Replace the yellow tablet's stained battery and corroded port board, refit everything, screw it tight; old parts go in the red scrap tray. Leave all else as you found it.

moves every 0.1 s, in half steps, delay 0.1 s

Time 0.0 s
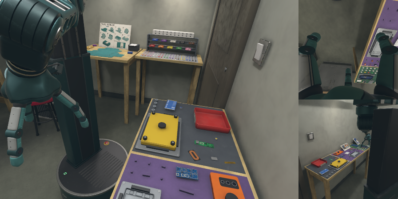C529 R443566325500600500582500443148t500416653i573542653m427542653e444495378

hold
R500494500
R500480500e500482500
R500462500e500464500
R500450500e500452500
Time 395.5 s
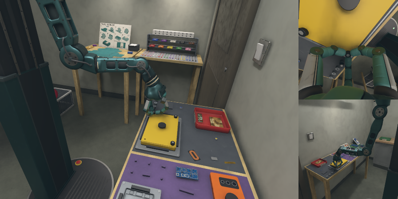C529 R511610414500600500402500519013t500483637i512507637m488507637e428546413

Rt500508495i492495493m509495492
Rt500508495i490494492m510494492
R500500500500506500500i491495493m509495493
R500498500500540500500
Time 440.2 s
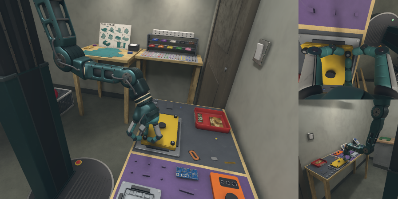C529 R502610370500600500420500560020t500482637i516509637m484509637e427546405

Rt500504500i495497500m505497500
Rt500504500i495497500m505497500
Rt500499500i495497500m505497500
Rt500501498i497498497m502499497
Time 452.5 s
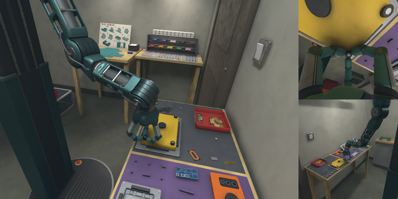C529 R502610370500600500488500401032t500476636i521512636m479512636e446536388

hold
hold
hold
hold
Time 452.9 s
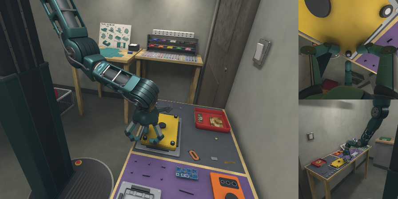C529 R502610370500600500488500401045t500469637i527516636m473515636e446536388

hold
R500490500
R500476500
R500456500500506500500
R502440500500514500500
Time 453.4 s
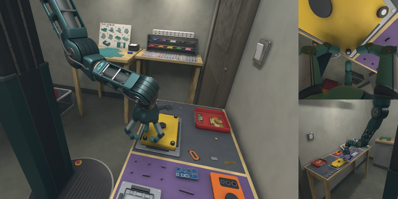C529 R502604370501600500485500401045t500469637i527516636m473515636e445536389

R504442499500524500500
R506460499500532502500
R508474498500536502500
R510476498500536500500
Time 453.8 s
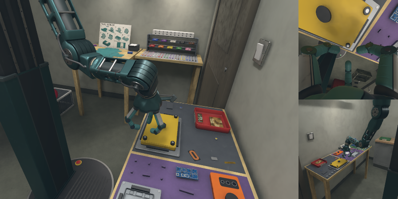C529 R503596370500600500466500406045t500469637i527516636m473515636e442538390

R508476498500536500500
R508476498500536500500
R508476498500536498500
R508476498500536498500
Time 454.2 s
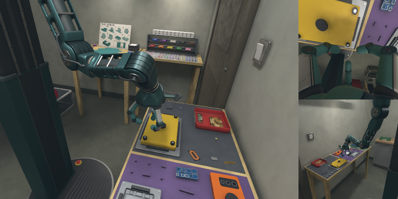C529 R505591369500600500443500418045t500469637i527516636m473515636e440539392

R508478498500536500500
R508478498500534500500
R506480501500528500500
R504486501500522500500
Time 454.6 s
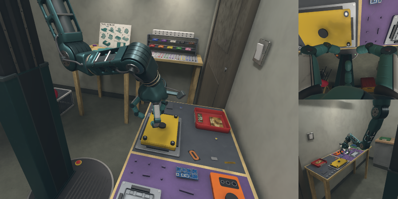C529 R506586369500600500425500434045t500469637i527516636m473515636e439540393

R504492499500512500500
R502496500500504500500
hold
hold
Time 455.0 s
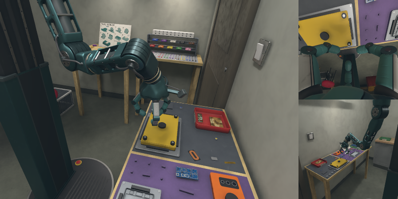C529 R507585369500600500421500438045t500469637i527516636m473515636e438541393

hold
hold
hold
hold
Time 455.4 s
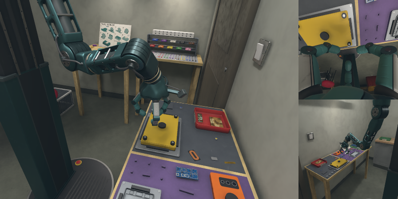C529 R507585369500600500421500438045t500469637i527516636m473515636e438541393

hold
hold
hold
hold
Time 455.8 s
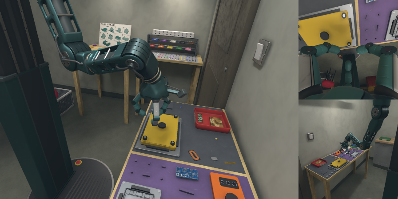C529 R507585369500600500421500438045t500469637i527516636m473515636e438541393

done
